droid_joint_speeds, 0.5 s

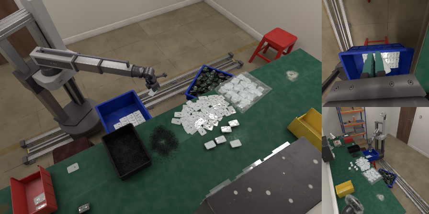R joints -17 156 191 9 -82 -50, 781 249 836, 9 19 -98, 91 -41 0, 5. Torso joints 545. Base. Camera 1308 -509 1917, -31 49 -82, 86 51 -3

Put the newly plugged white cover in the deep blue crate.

[0.00, 0.001, 0.001, 0.00, 0.00, 0.00, 1.00, 0.000, -0.135, -0.225, 0.103]
